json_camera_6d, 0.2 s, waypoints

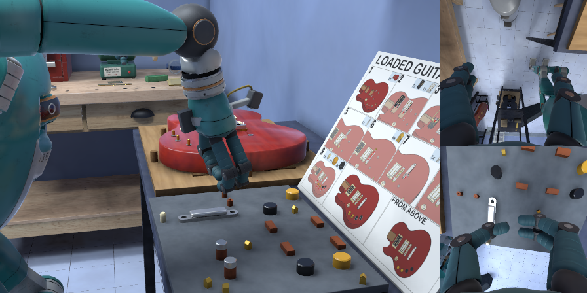R 9 58 766, 20 91 37, 42 26 -87, 12, tips 0 -15 129, 12 14 130, -12 14 131. L -296 -271 1536, 1 96 29, 22 28 -93, 126, tips 0 75 145, 12 -74 147, -12 -74 147. Base. Camera 1209, 0 -96 -29
{"right": {"position": [0.009, 0.058, 0.766], "rotation": [0.884, -0.330, 0.332, 0.423, 0.259, -0.868], "gripper": 0.012, "thumb": [0.000, -0.015, 0.129], "index": [0.012, 0.014, 0.130], "middle": [-0.012, 0.014, 0.131]}, "left": {"position": [-0.296, -0.271, 1.536], "rotation": [0.975, -0.072, 0.209, 0.221, 0.282, -0.934], "gripper": 0.126, "thumb": [0.000, 0.075, 0.145], "index": [0.012, -0.074, 0.147], "middle": [-0.012, -0.074, 0.147]}, "base": [0.000, 0.000, 0.000]}

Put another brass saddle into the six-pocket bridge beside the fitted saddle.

{"right": {"position": [0.009, 0.081, 0.718], "rotation": [0.883, -0.331, 0.332, 0.423, 0.257, -0.869], "gripper": 0.012, "thumb": [0.000, -0.015, 0.129], "index": [0.012, 0.014, 0.130], "middle": [-0.012, 0.014, 0.130]}, "left": {"position": [-0.295, -0.271, 1.535], "rotation": [0.975, -0.067, 0.211, 0.221, 0.281, -0.934], "gripper": 0.126, "thumb": [0.000, 0.075, 0.145], "index": [0.012, -0.074, 0.147], "middle": [-0.012, -0.074, 0.147]}, "base": [0.000, 0.000, 0.000]}
